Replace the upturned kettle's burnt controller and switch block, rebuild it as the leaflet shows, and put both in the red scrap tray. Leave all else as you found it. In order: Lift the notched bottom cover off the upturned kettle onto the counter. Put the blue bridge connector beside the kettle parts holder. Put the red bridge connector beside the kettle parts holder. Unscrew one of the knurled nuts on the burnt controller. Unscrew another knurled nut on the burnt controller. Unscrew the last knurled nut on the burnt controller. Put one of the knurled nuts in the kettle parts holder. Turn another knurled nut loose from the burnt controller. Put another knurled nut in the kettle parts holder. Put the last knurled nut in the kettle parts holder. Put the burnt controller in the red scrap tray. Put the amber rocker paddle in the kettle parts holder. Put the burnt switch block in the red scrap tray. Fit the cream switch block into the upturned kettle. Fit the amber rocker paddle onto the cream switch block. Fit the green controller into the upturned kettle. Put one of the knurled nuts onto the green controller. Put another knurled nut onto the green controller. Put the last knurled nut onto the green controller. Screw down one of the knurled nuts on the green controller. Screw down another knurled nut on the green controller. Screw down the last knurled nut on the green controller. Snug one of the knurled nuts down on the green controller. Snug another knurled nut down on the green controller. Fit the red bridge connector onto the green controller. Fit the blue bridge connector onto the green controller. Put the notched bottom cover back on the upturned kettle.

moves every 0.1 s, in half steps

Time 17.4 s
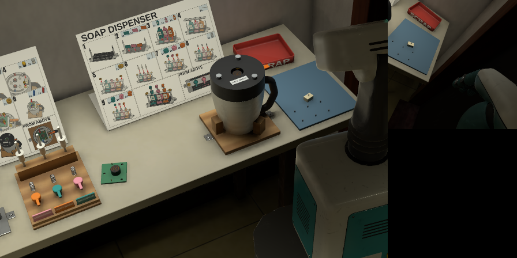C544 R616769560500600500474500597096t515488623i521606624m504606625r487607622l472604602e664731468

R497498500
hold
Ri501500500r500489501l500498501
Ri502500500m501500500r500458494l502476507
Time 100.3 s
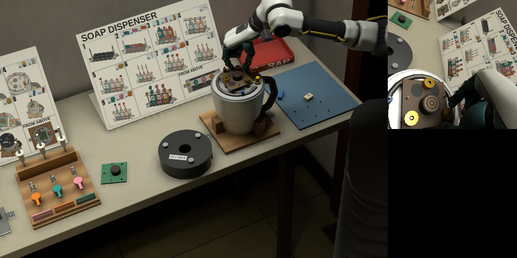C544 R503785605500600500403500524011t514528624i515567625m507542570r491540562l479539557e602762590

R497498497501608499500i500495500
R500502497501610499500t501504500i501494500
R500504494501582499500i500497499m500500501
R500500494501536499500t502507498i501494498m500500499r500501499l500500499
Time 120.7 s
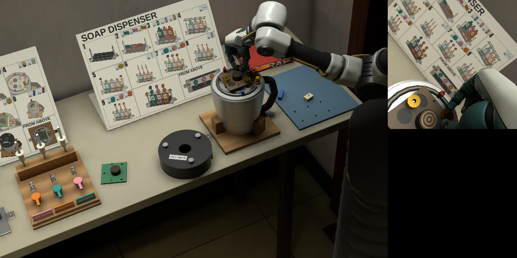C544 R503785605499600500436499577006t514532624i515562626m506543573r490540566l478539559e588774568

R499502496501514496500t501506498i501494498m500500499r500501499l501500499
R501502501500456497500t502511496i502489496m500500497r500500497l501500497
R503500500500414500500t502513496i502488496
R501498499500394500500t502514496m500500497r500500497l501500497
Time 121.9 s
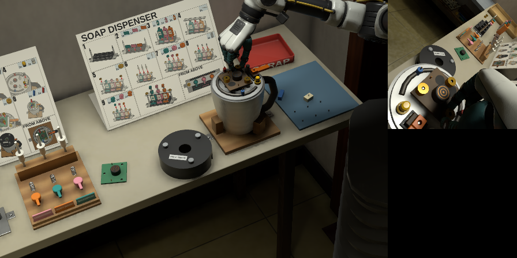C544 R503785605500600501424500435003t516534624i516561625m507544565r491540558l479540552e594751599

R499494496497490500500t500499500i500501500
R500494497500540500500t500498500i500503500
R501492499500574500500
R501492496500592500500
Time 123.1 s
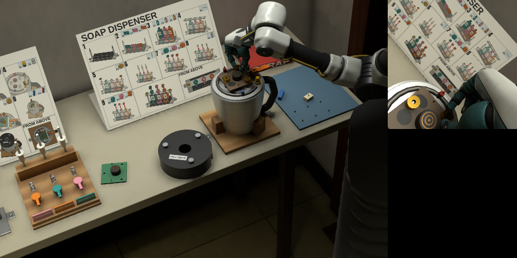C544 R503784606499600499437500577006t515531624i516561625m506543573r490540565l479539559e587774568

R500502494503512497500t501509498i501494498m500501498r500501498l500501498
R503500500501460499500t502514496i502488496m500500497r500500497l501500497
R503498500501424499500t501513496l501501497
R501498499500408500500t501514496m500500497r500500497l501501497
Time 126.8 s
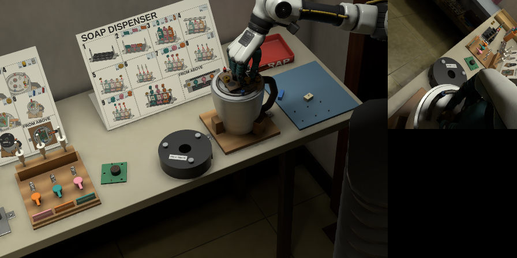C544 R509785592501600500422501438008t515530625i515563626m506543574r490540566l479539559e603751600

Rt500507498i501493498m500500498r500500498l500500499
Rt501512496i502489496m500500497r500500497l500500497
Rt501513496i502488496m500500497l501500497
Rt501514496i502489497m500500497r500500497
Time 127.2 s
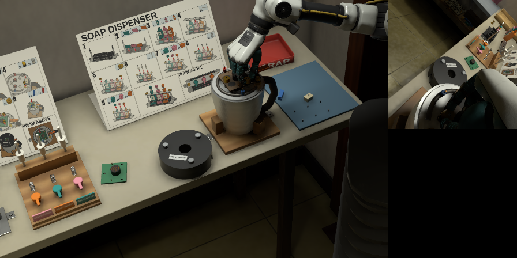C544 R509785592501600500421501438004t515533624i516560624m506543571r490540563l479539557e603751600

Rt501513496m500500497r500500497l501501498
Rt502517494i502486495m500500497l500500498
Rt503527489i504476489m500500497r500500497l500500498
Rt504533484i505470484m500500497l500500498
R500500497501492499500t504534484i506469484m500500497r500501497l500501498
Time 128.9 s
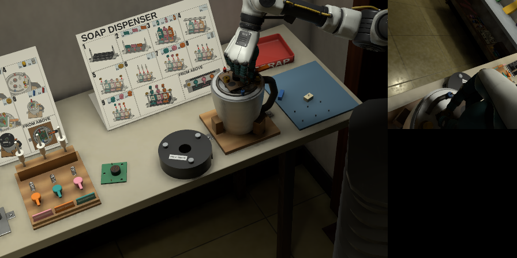C544 R509785592501600501452501412003t520534624i516559624m507545562r490543556l478542551e592754596

R501500496500480500500
R501500496501478499500
R501500496501478499500
R503500494500478500500t495532484i506469483
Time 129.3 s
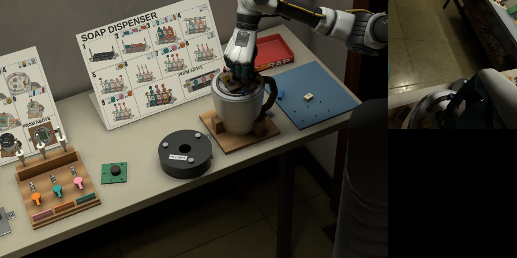C544 R508785592501600501465502406003t522534624i516559624m507545562r490543556l478542551e587756594

R504500496500478500500
R504500496500478500500
R500498497501478499500t493532485i506468483
R496498499500480500500
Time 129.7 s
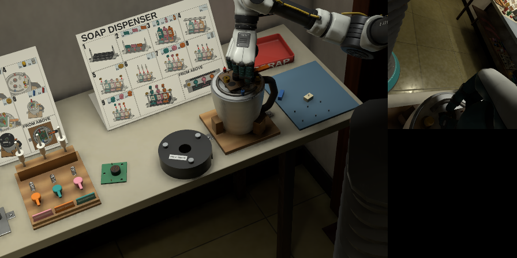C544 R510786592501600501479501402001t519536623i517557624m507545562r490543556l478542551e583756592

R493498499500482500500
R493498499500488500500
hold
R491498497501498501500
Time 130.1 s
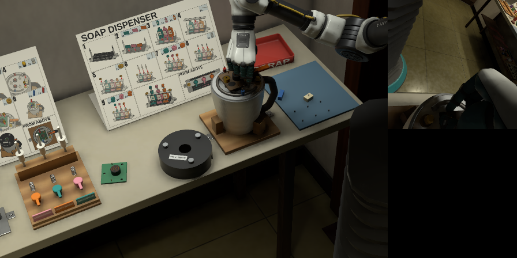C544 R510786592501600501487501401000t519536623i517557624m507545562r490543556l478542551e580757591

hold
hold
R490496499t497516494i502484493
R487494499500504503500t501499500i499503501
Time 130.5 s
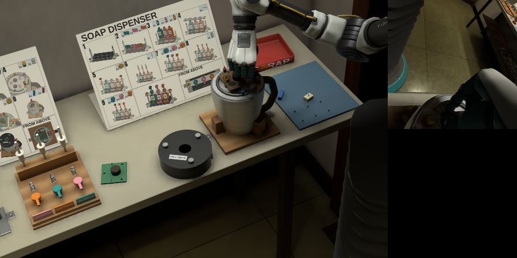C544 R511786592501600502488502401000t517537623i517555624m507545562r490543556l478542551e580757590

R487490499499530504500t501497500i499505501
R490486499499556504500t501495500i499506501
R494488500499572504500i500504500
R500492497501574504500
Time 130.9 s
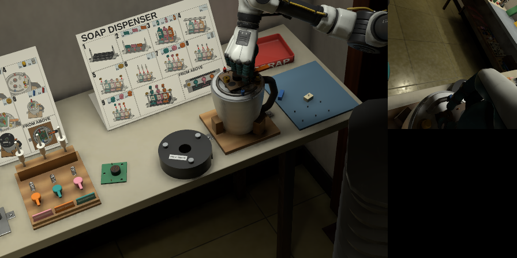C544 R509784592500600501457501410007t519531623i516562625m507545562r490543556l478542551e591754596

R503496497501574504500
R503496494501570504500i500499500
R500500494500546503500t499498500i499500500m500499503r500499502l500499501
R499504496501518501500t498497501i499502500m500499506r500497503l501498505
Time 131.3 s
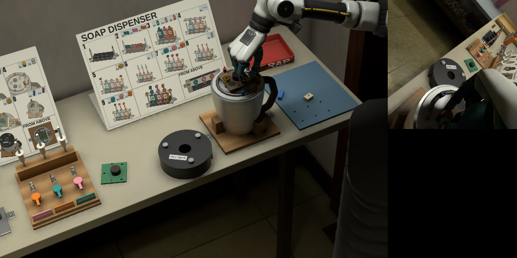C544 R509784592499600502422500437008t519531623i517562625m507545563r490543556l478542551e605749601

R496508499t497497501r500498506l500499503
R496506499501500499500t497502501i499498501m500499509r500499508l501498507
Rt498504501i499498501r500500507
Rt499504500i500498500
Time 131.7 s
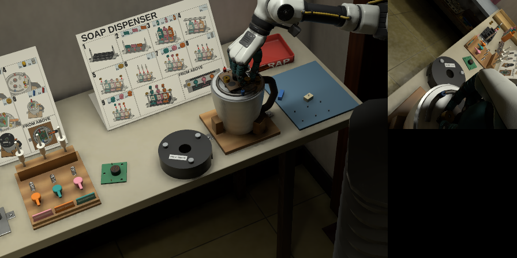C544 R509785592499600503421501438008t515529625i516562626m507543573r490540565l479539558e605751600

Rt500504499i500499499r500500501
R501502501501500499500t500503499i500499500
R500500500t500503499i500499500
hold
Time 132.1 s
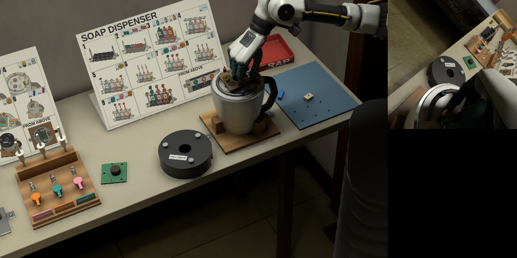C544 R509785592499600503421501439006t515531624i516562625m507543574r490540566l479539559e605751600

Rt500505499i500497499
Rt500510497i501492497m500500497r500500498l500501498
Rt501515496i502487496r500500497l501500497
Rt502523491i504480492m500500497l501500497
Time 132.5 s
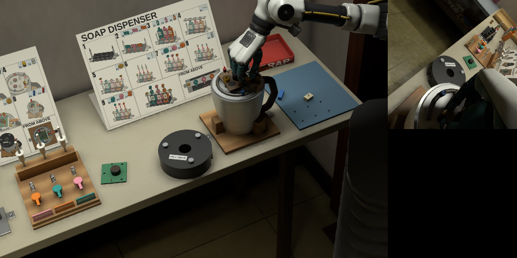C544 R509785592499600503421501439004t516533624i516560625m507544572r490540564l479539557e605751600

Rt504534484i506470485m500500497r500500497l501501498
R499500499500496500500m500500497r500500497l500500498
R500500497500488500500t504534484i505469484m500500497l500500498
R499500499501482499500m500500497r500500497l500500498
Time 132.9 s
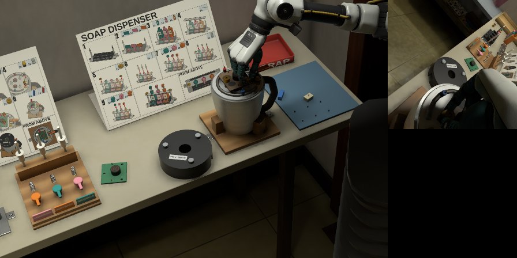C544 R509785592499600503424501435002t515534624i516559624m507544568r490540561l479539555e604751600

R499500499501480499500i506470484m500500497l500501498
R499500499500480500500
R500500497500478500500m500500497r500501498l500501498
R500500497500478500500
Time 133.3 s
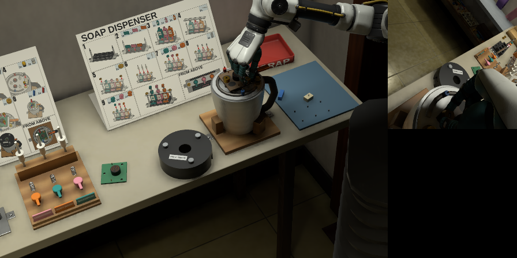C544 R509785592498600503435501424002t517534624i516559624m507544565r490541558l478541552e601752599

R500500497501478499500
R500500497501480499500m500501498r500501499l500501499
R500500497500480500500
R500500497500478500500
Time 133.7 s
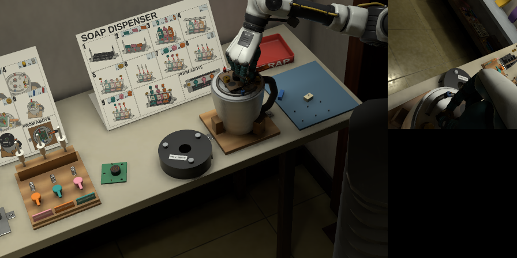C544 R509785592498600503446501416003t519534624i516559624m507545563r490542557l478542551e597753598

R500500497500478500500t499533484r500501499
R501500496499478499500
R501500496499480499500
R501500496501480499500
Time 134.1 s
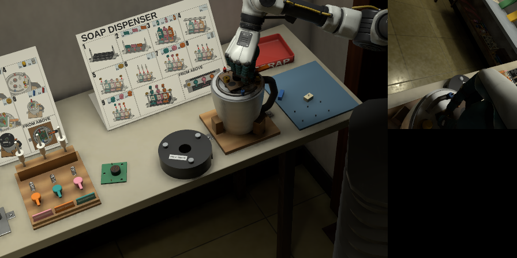C544 R509785592498600502458501409002t521535624i516559624m507545562r490542556l478542551e592754596

R501500496501478499500
R501500496500478500500t495532484r499501499
R503500497500478500500
R503500497500478500500t494532484i506469483
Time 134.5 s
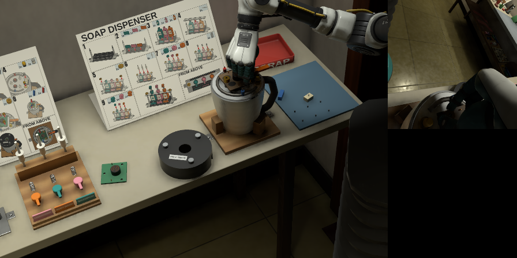C544 R510785592498600502472501404001t519536623i516558624m507545562r490543556l478542551e588755594

R499498499500478500500
R493498499500480500500
R491498497500480500500
R491498497501484501500
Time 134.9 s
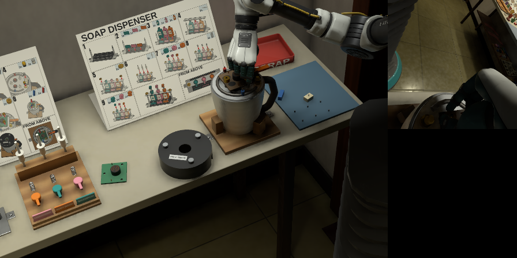C544 R510786592498600502485501401000t519537623i517558624m507545562r490543556l478542551e584756592

R493498499501490501500
Rt496529486
hold
hold
R491496497t497515494i502484493
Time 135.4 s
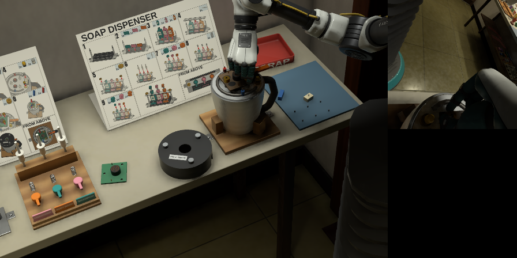C544 R510786592497600502488502401000t519537623i517558624m507545562r490543556l478542551e583756592

R491494497499506501500t501500500i500500501
R493490499500534506500t500498500i500502500
R496486499500566508500t499497500i501504500
R500488497503582508500
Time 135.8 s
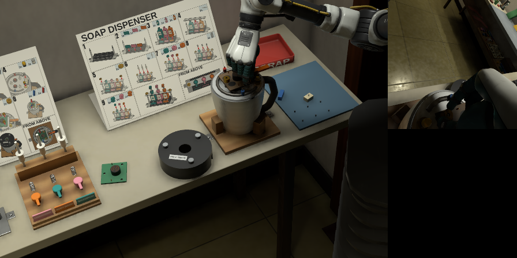C544 R509784592495600503459501409006t520532624i517562625m507545562r490543556l478542551e591754596

R503492494504586510500
R501494493507588510500
R500496492507588510500
R497496492509586508500
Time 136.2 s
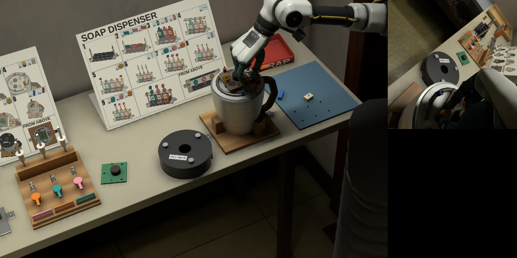C544 R509784592494599511418501443006t519532623i517562624m507545562r490543556l478542551e609749601

R497498492509586506500t498497500i499501500m500499505r500499502l500500502
R496498496511584503500t497497501i499502501m500498507r500498506l501498505
R494498497510578501500t496499501i498502501m499499511r501497510l501497508
R497502494508556500500t497502501i499499501
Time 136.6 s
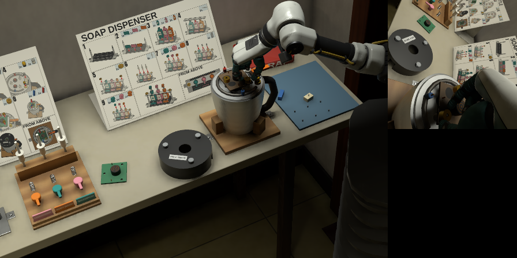C544 R509784592500598519400499502009t516530624i515565625m506543571r490540563l479539557e605769580

R500508494504528499500t498504500i499496500
R501508499503504497500t499504500i500495500
R501504501501494499500t500503499i500497499
R501500501501468499500t501508498i501493498m500500498r499501498l500500499
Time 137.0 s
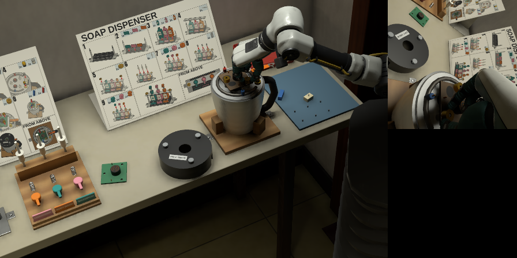C544 R509785592501598520400500505005t515532624i515561625m506543574r491540566l479539559e602774572

R503502500501436499500t501513496i502489496m500500497r500500497l501500497
R504500499500416500500t501513496i502488496
R504500499499410499500t499514496i502488496m500500497r500500497
R504500499499406499500t497512496i502487496m500500497r500500497l501500498
